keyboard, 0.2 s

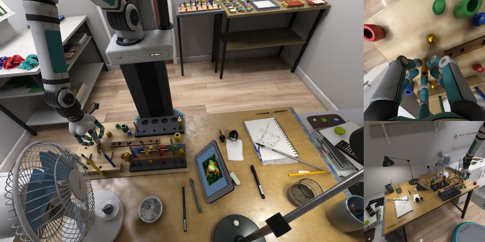R -444 607 437, 0 100 0, 26 0 -97, 27, tips 0 -21 147, 20 -7 146, 13 17 146, -13 18 147, -20 -6 147. Base. Camera 668, -5 76 65, 100 7 0

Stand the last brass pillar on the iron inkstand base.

> x10 thumb 0 3 0 index -3 1 0 middle -2 -3 0 ring 2 -3 0 little 3 1 0
